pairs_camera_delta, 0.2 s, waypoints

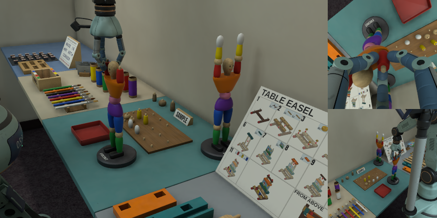R -174 -135 1013, -3 92 39, 51 -32 80, 17, tips 0 -15 147, 15 9 147, -15 9 146. Base. Camera 593, 2 -92 -40

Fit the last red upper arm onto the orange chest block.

position x=+0 y=+0 z=+0 grip=-1 thumb thumb_x=+0 thumb_y=-1 thumb_z=+0 index index_x=+1 index_y=+0 index_z=+0 middle middle_x=-1 middle_y=+1 middle_z=+0 | base forward=+0 left=+0 turn_left=+0.0
